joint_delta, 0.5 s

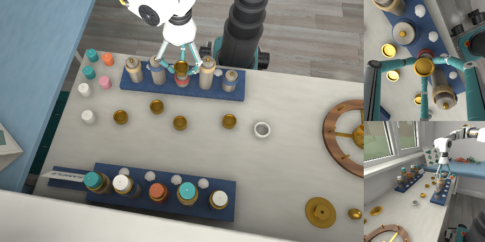R joints 117 63 -119 131 -91 76 124, 363 -211 113, 1 0 -100, -51 86 0, 40, tips 0 -27 199, 23 13 199, -23 14 199. Torso joints 262. Base. Camera 812 -128 779, -38 -8 -92, -14 99 -3

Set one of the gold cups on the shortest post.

R485499492503485490506485t500511497i486492495m515491495 B500500500
